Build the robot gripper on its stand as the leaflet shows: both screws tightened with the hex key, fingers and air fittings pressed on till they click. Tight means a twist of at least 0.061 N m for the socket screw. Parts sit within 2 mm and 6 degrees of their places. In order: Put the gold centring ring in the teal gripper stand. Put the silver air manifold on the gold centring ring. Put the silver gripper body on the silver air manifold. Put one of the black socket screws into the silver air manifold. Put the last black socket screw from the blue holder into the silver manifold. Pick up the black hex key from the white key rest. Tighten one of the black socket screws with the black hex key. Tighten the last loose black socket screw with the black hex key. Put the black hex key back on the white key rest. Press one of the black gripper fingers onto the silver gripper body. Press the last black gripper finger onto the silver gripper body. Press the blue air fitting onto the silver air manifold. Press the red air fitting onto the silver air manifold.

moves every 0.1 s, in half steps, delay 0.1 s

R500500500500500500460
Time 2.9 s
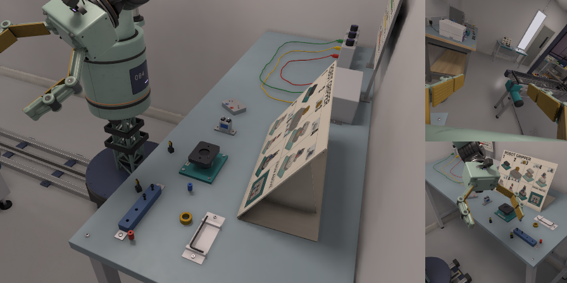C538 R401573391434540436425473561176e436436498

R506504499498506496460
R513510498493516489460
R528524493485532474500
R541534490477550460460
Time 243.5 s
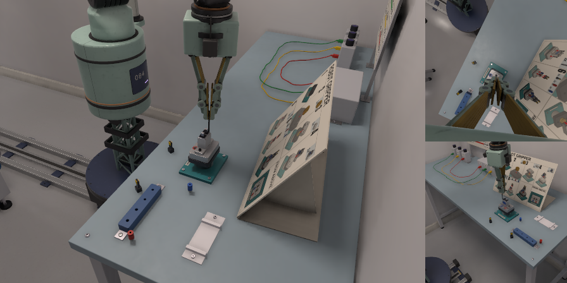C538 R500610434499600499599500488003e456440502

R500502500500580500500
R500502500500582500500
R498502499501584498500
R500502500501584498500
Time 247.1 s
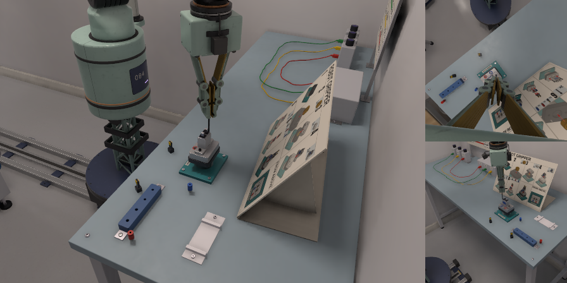C538 R501609434500600499590500543003e456439503

R500500500500442500500
R500500500500474500500
hold
hold
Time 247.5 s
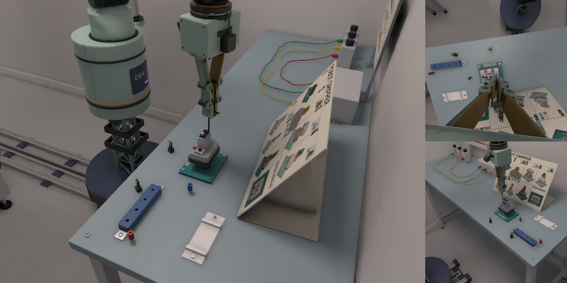C538 R501609434501600499564500577003e456439503

R500504500
R500508500
R500508500
hold
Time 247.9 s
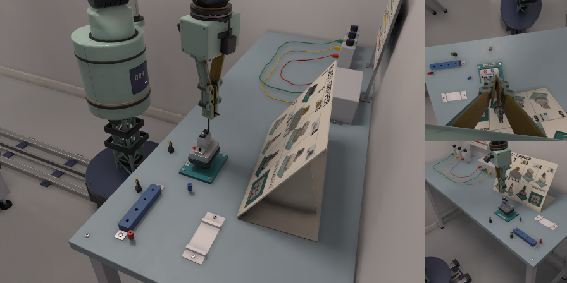C538 R501610434500600499564500577003e456440502

hold
R500502500498532499500
R500502500500564500500
R500502500500580500500
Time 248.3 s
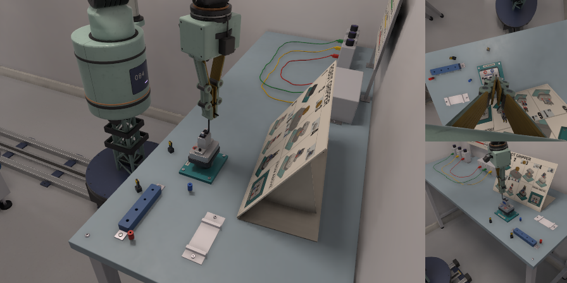C538 R501610434501600499575500566003e456440502

R498502499500580500500
R497502501500580500500
R498502499501580498500
R498502499501582498500
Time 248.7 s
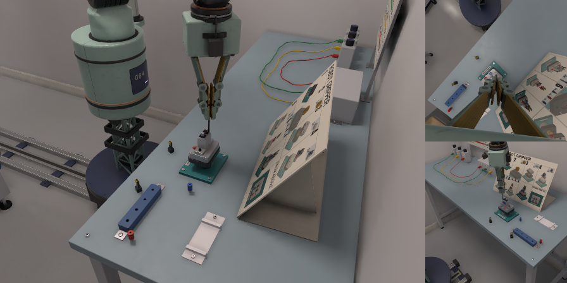C538 R501610434500600498599500512003e456440502

R500502500500582500500
R499502502500582500500
R500502500500582500500
R500502500501584498500
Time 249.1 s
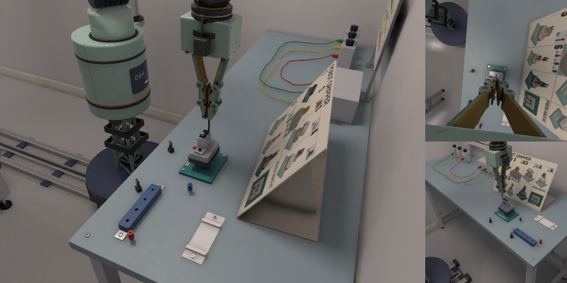C538 R500610434499600498588500453003e456440502

R500502500501584498500
R499502502500582500500
R499502502500582500500
R500502500501582498500
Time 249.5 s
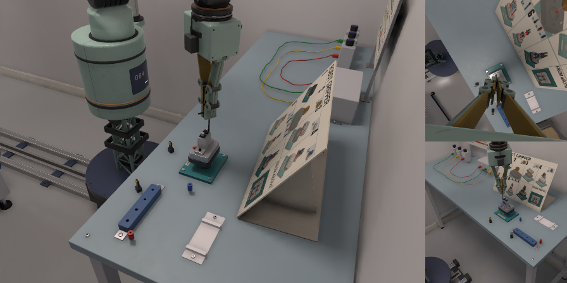C538 R500610434498600499545500411003e457440502

R500502500501584498500
R500502500501584498500
R502502501500584500500
R500502500500582500500
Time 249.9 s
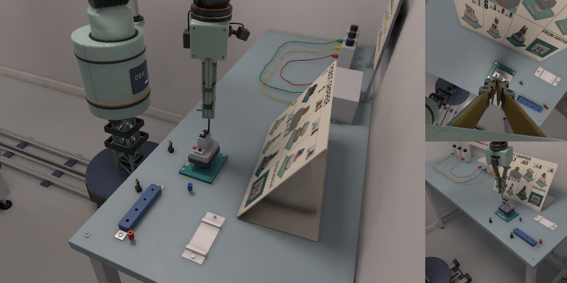C538 R500610434499600500485500401003e456440502

R500502500500584500500
R500502500498572499500
R500502500498550499500
R500498500499526502500
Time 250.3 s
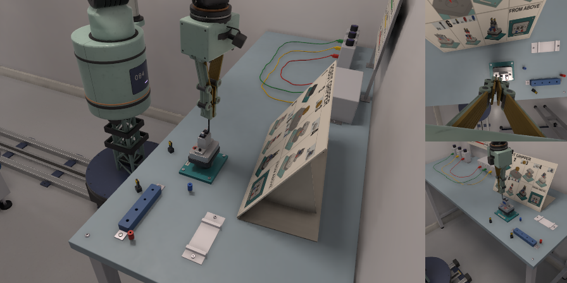C538 R500611434500600501437501423003e456440501

R501492498499506502500
R500488500499476502500
R500488500498444499500
R501488498498422499500
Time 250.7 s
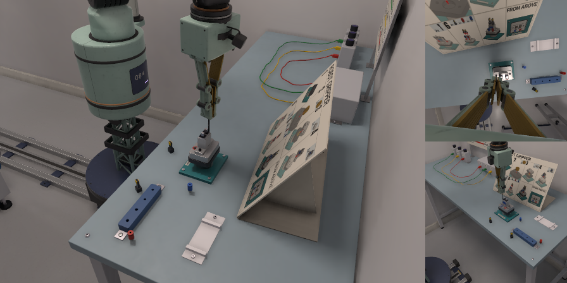C538 R500610434499600501441500419003e456440502

R501492498500416500500
R501500498500416500500
R498502499502416501500
R498502499500418500500
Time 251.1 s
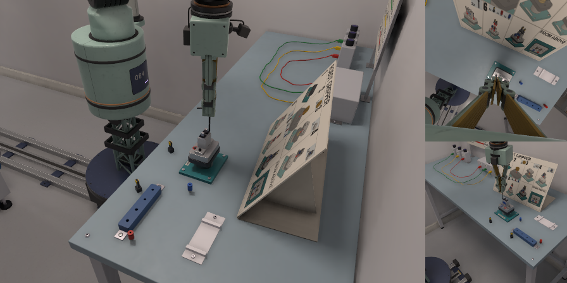C538 R500609434499600500499500400003e456439503

R501500498500418500500
R501500498500418500500
R501500498500418500500
R500502500500420500500
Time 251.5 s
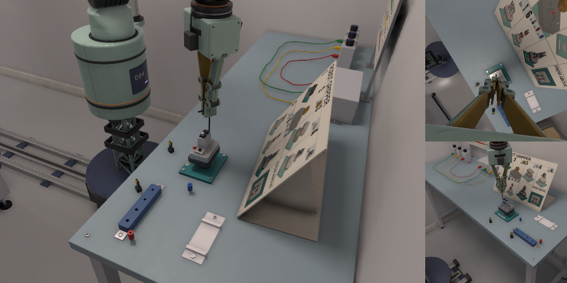C538 R500609434499600500557500418003e456439502

R500500500500418500500
R500500500498418499500
R503500499500418500500
R502500501500420500500
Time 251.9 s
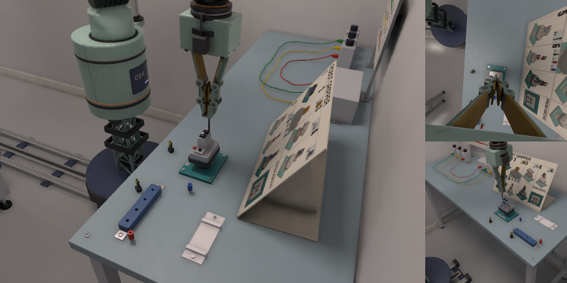C538 R500609434500600499594500465003e456439503

R500500500500418500500
R500500500500418500500
R500498500500418500500
R502500501500420500500
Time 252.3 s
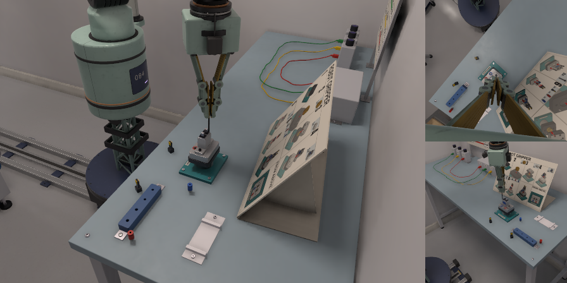C538 R501609434500600499597500525003e456439503

R502500501500418500500
R502500501500418500500
R502500501500418500500
R499500502500418500500
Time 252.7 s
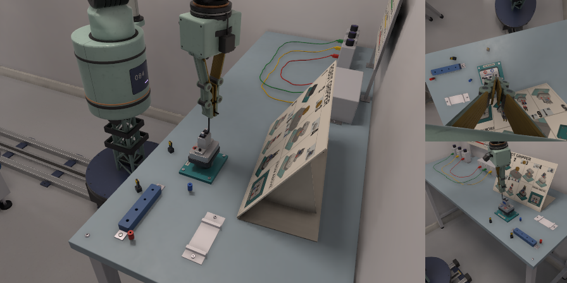C538 R501609434501600499566500576003e456439503

R499500502500420500500
R499500502500420500500
R500500500500418500500
R500502500500418500500
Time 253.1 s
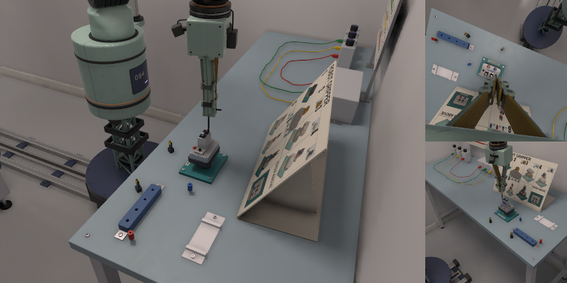C538 R501609434501600500511500599003e455439503

R500502500500418500500
R499500502500418500500
R499498502500418500500
R500500500500418500500
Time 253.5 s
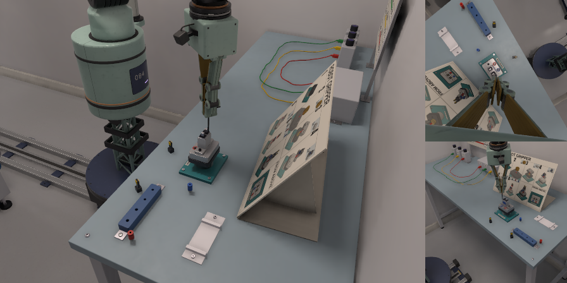C538 R501609434501600501452500588003e455439502

R500500500500418500500
R500500500500418500500
R499500502500418500500
R500500500500422500500
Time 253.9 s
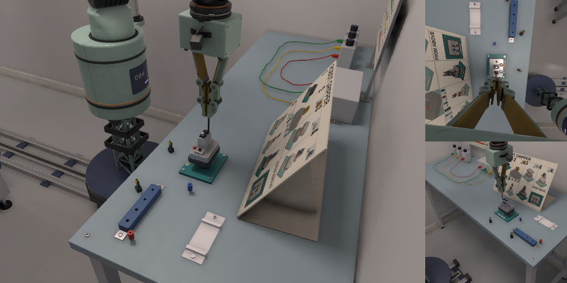C538 R501609434500600501410500544003e456440502

R500500500500450500500
R500500500500482500500
hold
R500500500500498500500
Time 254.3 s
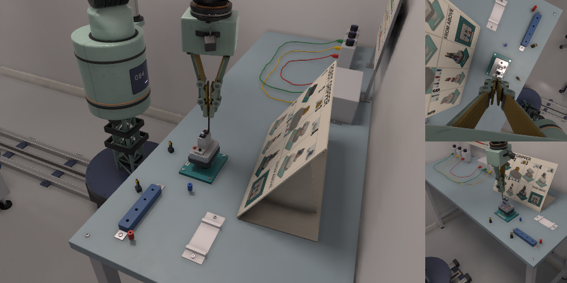C538 R501609435500600501401500516003e456440502

hold
hold
R498506499
R498510499
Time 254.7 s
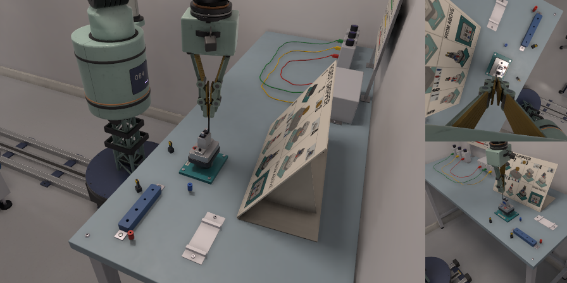C538 R501609434500600501401500515003e456440502

R500510500
R500508500
hold
hold
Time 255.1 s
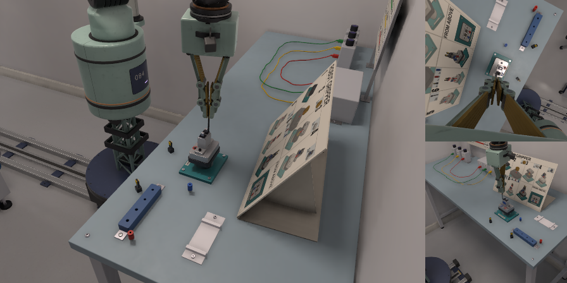C538 R500610434500600501401500515003e456440502

R500502500
R500498500
R500496500
hold
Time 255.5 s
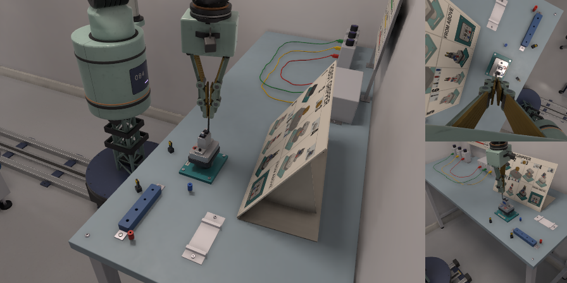C538 R500610434500600501401500515003e456440502

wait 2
R500502500
R502504501
R502506501
R500508500
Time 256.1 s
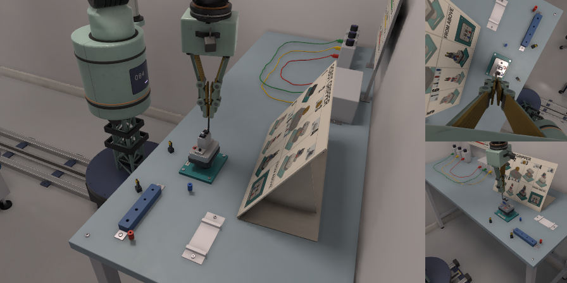C538 R500610434500600501401500515003e456440502

hold
hold
R500500500
R499496502
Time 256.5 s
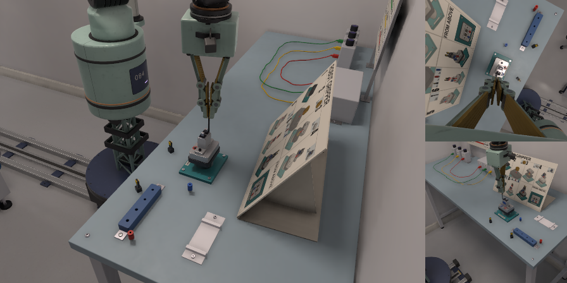C538 R500610434500600501401500515003e456440502

R495490504
R491484506
R491484506
R496494502
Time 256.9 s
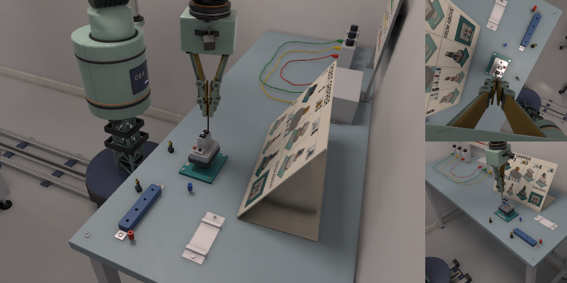C538 R500608435500600501401500515003e455439503

hold
hold
hold
R499500502
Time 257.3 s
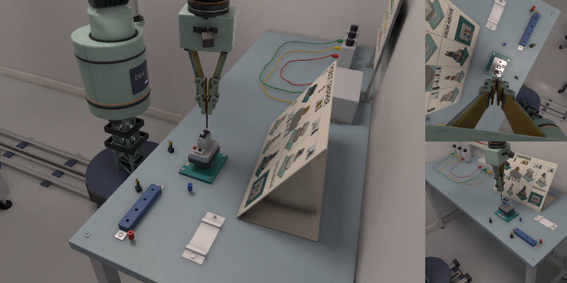C538 R499608435500600501401500515003e454438503

hold
hold
hold
R503506495501484498500
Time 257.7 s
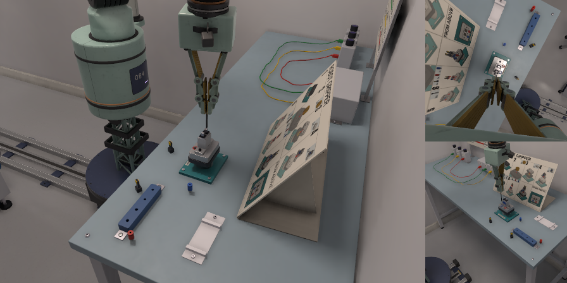C538 R499608436500600501401500515003e454438504

R507510493501468498500
R507510493500472500500
R504504498500484500500
hold
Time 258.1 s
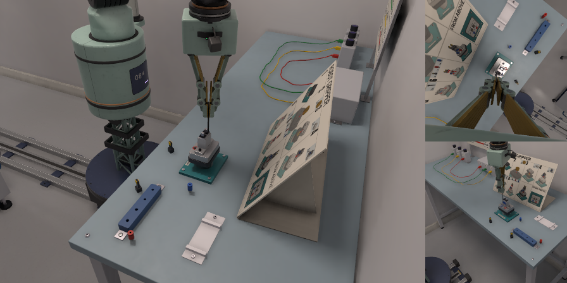C538 R500609435500600502400500498003e455440502

R500502500
hold
hold
R500504500
R501508498
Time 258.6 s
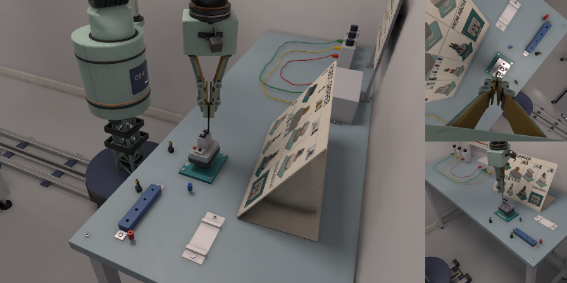C538 R500609435500600502400500497003e455440502

R501508498
hold
hold
R500502500
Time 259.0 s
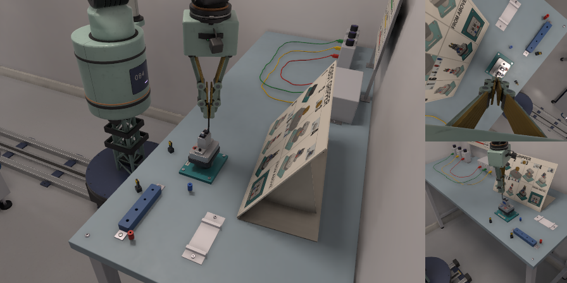C538 R500610434500600502400500497003e456440501

R500496500498496499500
R499496502498480499500
R499496502500466500500
R500500500500474500500
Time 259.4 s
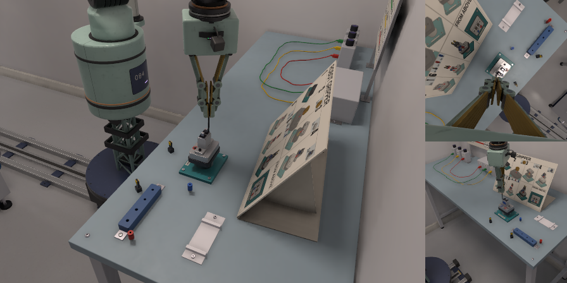C538 R500609435501600501401501487003e455440502

hold
hold
R500502500
hold
R500502500
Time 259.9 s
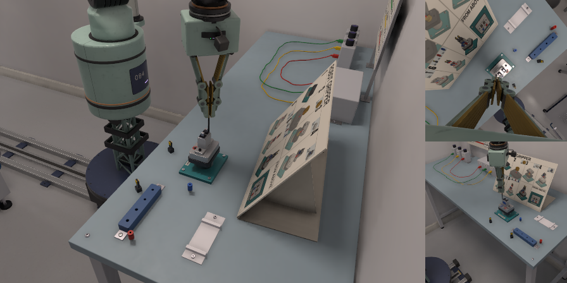C538 R500609435500600501402501479003e455440502

R500502500
hold
R501502498
R501504498
R501508498
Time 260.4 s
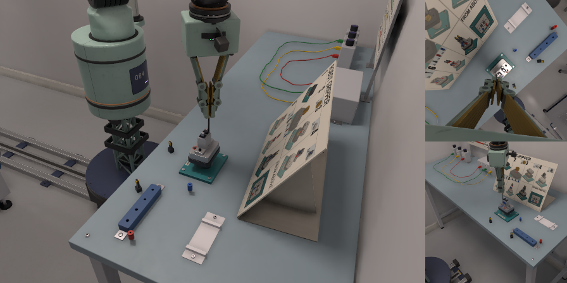C538 R500610434500600502402501479003e456440502

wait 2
R500500500
R500496500500506500500
R500496500500534500500
R502498501500564500500
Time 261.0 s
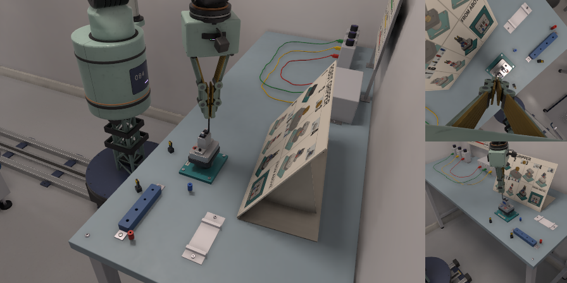C538 R500610434500600502402501481003e456440502

R502500501500554500500
hold
hold
R500500500500500500500
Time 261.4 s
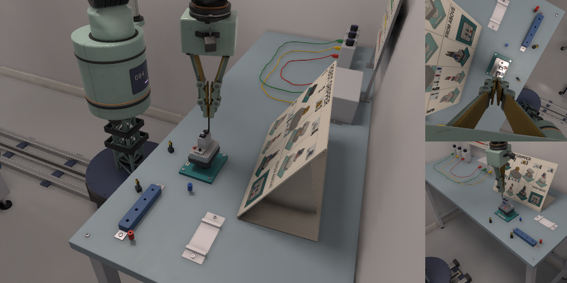C538 R500609435501600501401501513003e455440502

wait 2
R498500499
R497500501
R497502501
hold
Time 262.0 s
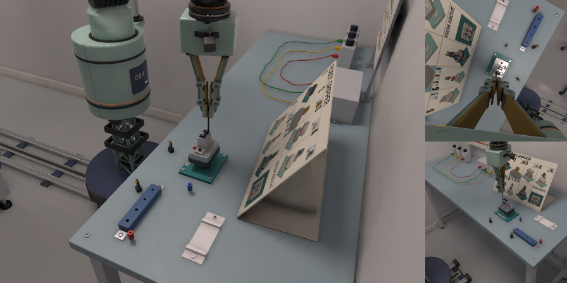C538 R500610435501600501401501513003e455440502

R500504500
R503502499
R503504499
R500506500
R500508500500500500500
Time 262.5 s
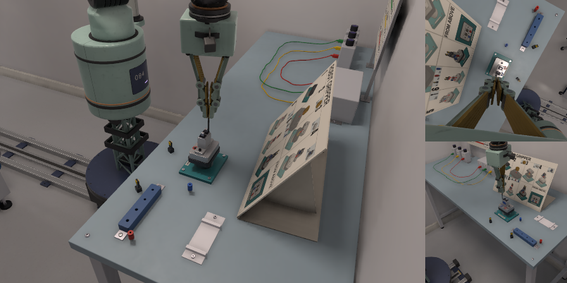C538 R500610434501600501401500513003e456440502

hold
hold
R500502500
R499496502500496500500
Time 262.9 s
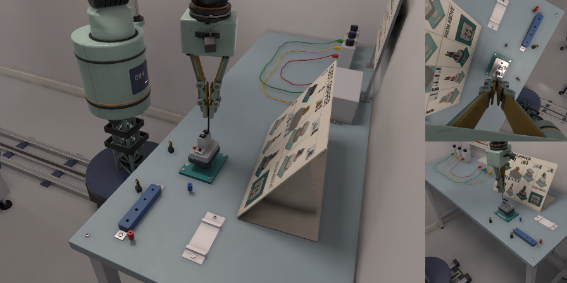C538 R500610434500600501401500514003e456440502

R499496502500472500500
R500498500500446500500
R501500498500432500500
R498500499500434500500
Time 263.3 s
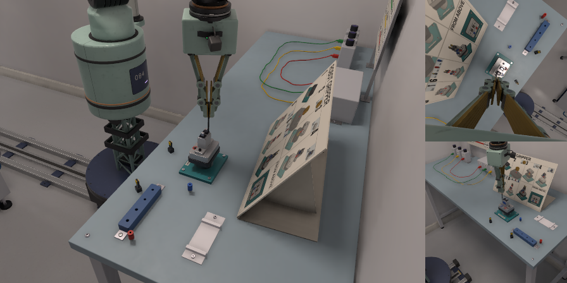C538 R500609435500600501400500493003e455440502

R498500499500458500500
R500500500
hold
hold
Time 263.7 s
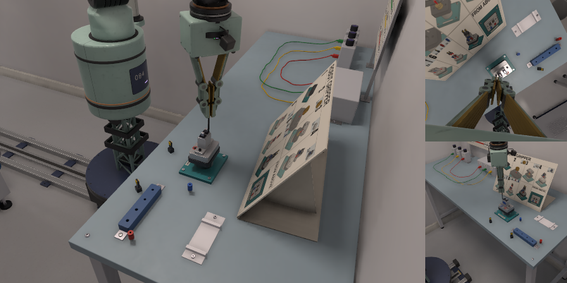C538 R500609434500600501407500463003e456440502

hold
R500502500
R498504499
hold
R500502500
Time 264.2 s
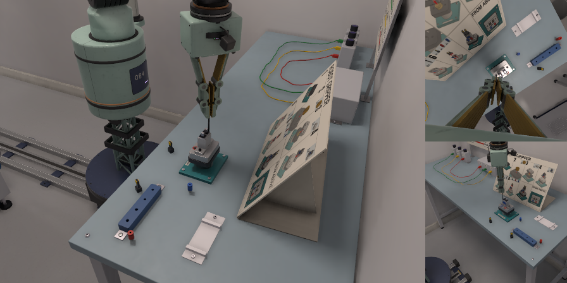C538 R500610434500600501407500463003e456440502

R501502503
R501504503
R500506500
hold
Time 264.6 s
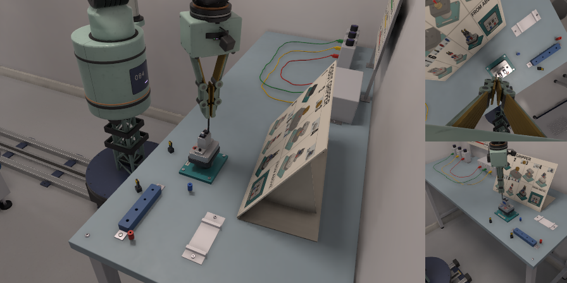C538 R500610435500600501407500463003e456440502

hold
R500502500
R500496500498504499500
R502496501500534500500
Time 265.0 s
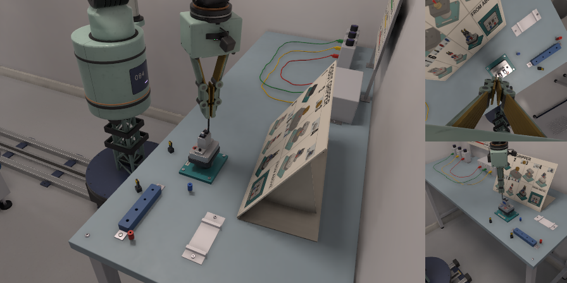C538 R500610434500600502407500463003e456440502

R502496501500566500500
R502500501500584500500
R500500500500586500500
R501500498500562500500
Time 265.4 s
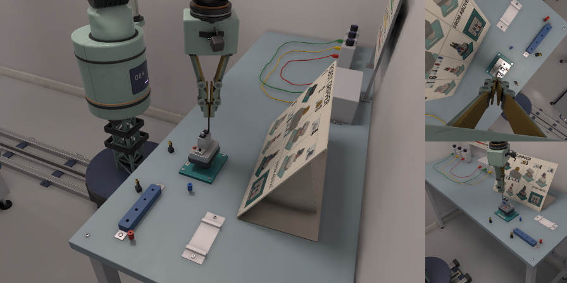C538 R500609435500600501400500503003e456440502

R501500498500528500500
hold
hold
hold
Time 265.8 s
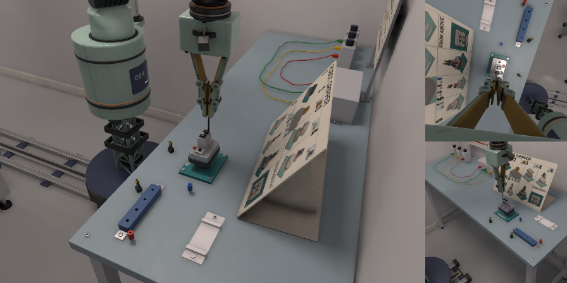C538 R500609434501600501405500531003e455440502

R502502501
R502504501
R500504500
hold
R497502501
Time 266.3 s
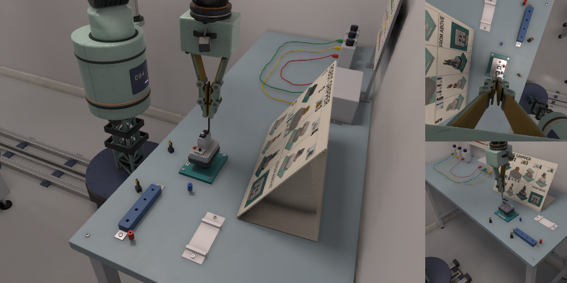C538 R501610435500600501405500530003e456440502

R497504501
R500506500
hold
R500508500
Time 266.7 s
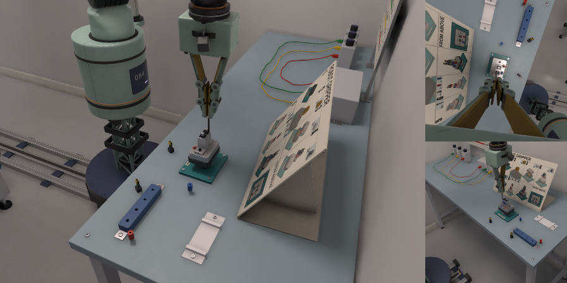C538 R500610435501600501405501530003e455440502

hold
hold
R500502500
R500496500502496501500
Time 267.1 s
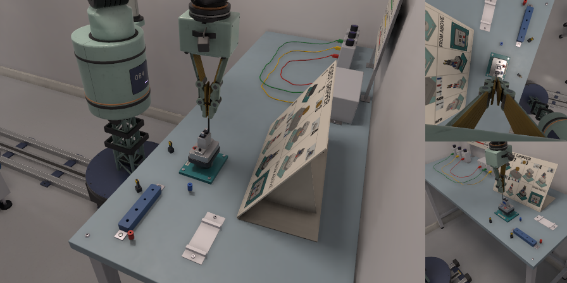C538 R500610435501600501405501530003e455440502

R500496500500466500500
R500498500500434500500
R500500500500418500500
R498500499500416500500
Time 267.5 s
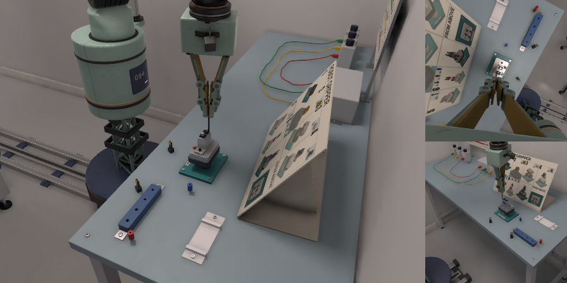C538 R500609435500600502400500507003e455440502

R499500502498422503500
R501500503497448505500
R502500501498480503500
hold
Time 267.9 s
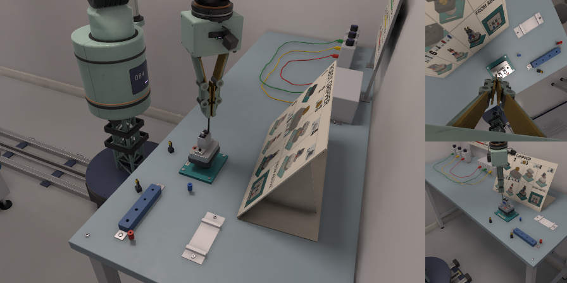C538 R500609435498600500411498455003e457440503

R500500500
hold
hold
R501498498501538498500
